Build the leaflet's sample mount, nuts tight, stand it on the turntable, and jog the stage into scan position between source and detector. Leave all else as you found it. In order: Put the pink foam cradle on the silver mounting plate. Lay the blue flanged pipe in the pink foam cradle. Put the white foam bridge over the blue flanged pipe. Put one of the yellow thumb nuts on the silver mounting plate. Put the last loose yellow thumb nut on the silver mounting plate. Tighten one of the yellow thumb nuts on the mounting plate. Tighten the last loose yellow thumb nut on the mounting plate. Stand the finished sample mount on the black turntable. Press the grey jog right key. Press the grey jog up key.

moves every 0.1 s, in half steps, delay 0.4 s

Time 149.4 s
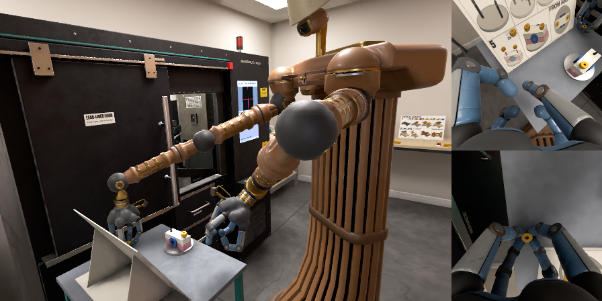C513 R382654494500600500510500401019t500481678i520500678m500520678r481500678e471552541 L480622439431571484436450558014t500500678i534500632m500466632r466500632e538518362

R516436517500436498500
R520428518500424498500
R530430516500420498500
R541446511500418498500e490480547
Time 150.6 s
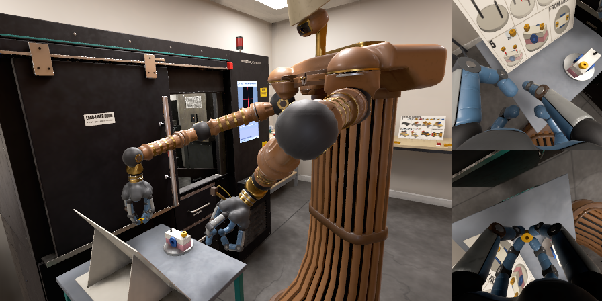C513 R405629497499600501600501496019t500481678i520500678m500520678r481500678e465546583 L480622439431571484436450558014t500500678i534500632m500466632r466500632e538518362

R572502493500426498500
R552502495500444498500
R533504499500464498500
R518514500500482498500
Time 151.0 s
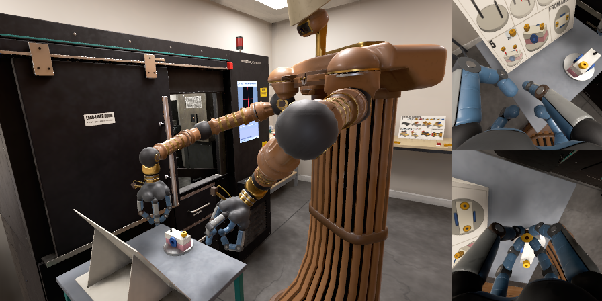C513 R421630496499600500587501549019t500481678i520500678m500520678r481500678e466546590 L480622439431571484436450558014t500500678i534500632m500466632r466500632e538518362

R510520500
R506514501
R504506501
hold
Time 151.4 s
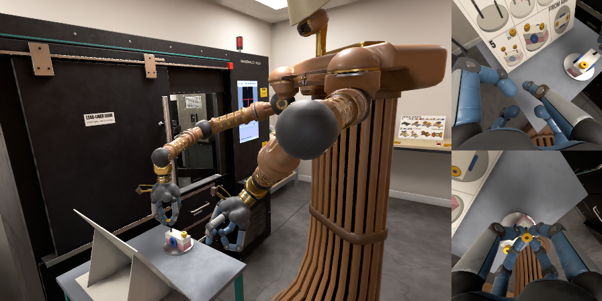C513 R431632495499600500562501579019t500481678i520500678m500520678r481500678e467546592 L480622439431571484436450558014t500500678i534500632m500466632r466500632e538518362

hold
hold
R500500500500492500500
R500502500500484500500
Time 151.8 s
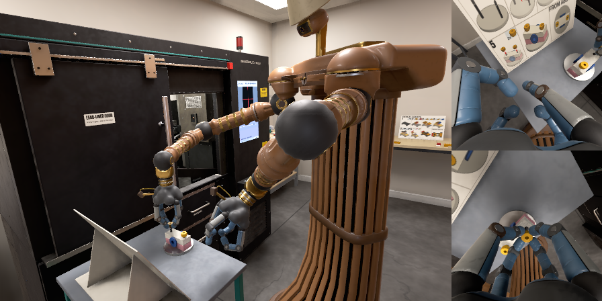C513 R432634495500600500562500578019t500481678i520500678m500520678r481500678e467548592 L480622439431571484436450558014t500500678i534500632m500466632r466500632e538518362

R500502500500482500500
R500502502500486500500
R500506502500492500500
R502510502500496500500
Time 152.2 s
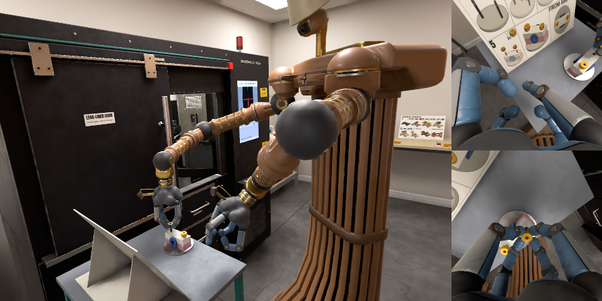C513 R432634494500600500557500582019t500481678i520500678m500520678r481500678e467548592 L480622439431571484436450558014t500500678i534500632m500466632r466500632e538518362

R502508502
R500504502
R500502502
R502502502
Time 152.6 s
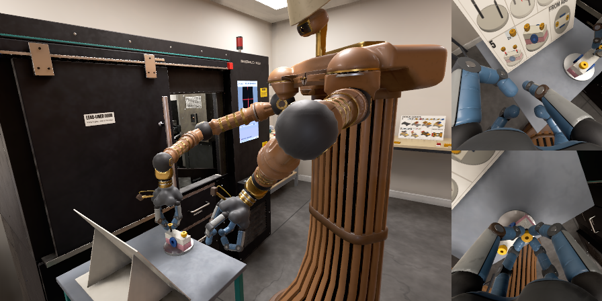C513 R431636494500600500551500586019t500481678i520500678m500520678r481500678e467548591 L480622439431571484436450558014t500500678i534500632m500466632r466500632e538518362

R502502502
R502504502
R502504502
R501504504
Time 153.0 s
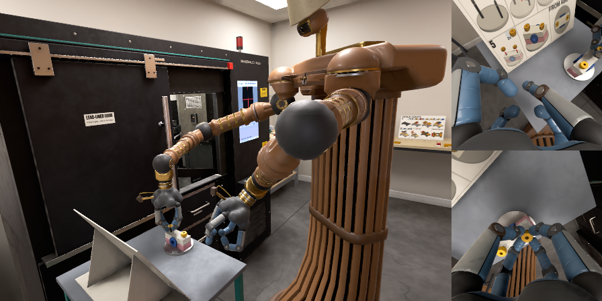C513 R431637494500600500551500586019t500481678i520500678m500520678r481500678e467549591 L480622439431571484436450558014t500500678i534500632m500466632r466500632e538518362

R501502504
R500502502m499482490r518499490
hold
hold
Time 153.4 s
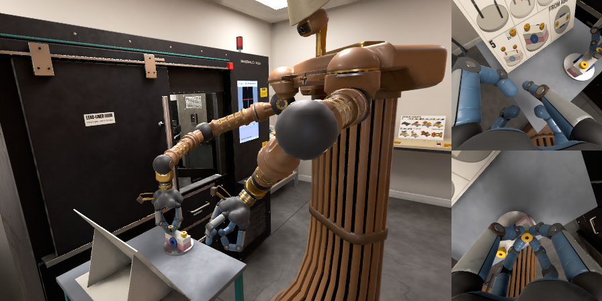C513 R432638494500600500551500586019t500481678i520500678m500520678r481500678e468549591 L480622439431571484436450558014t500500678i534500632m500466632r466500632e538518362

R500500500500542500500e501504494 L496506521500498500500
R500500500500584500500 L489514543
R500500502500596500500 L483520565
R502500502500598500500 L480524578
R502500502500598502500e509526494 L480528586500498500500
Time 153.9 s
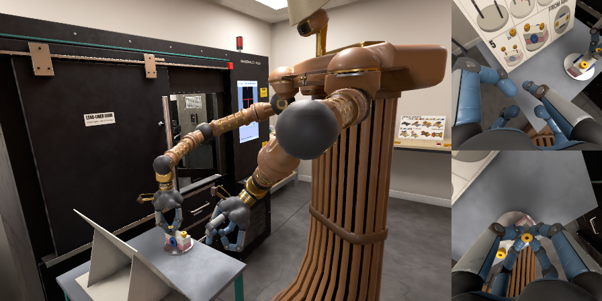C513 R431638494500600500554500584019t500481678i519500678m500520678r480500678e468550591 L480622439431571484436450558014t500500678i534500632m500466632r466500632e536519364

R502500502500598502500 L478528589
R502500502500598500500 L478528589500498502500
R502500500500598500500e510528492 L478528589500498502500
R504500499500596500500 L478528589500498500500
